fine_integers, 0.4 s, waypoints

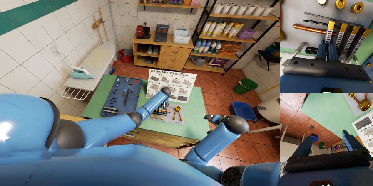R 389 -410 1107, 37 -23 -90, 53 85 1, 94. L 531 -78 930, 0 0 -100, -5 100 0, 11. Base. Camera 100 16 1718, 55 13 -82, 23 -97 0
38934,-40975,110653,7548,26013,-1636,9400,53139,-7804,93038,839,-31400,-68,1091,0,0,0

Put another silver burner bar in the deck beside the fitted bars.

38924,-40970,110654,7549,26015,-1634,9400,53173,-7865,93190,903,-31432,36,2591,-1,-3,-1
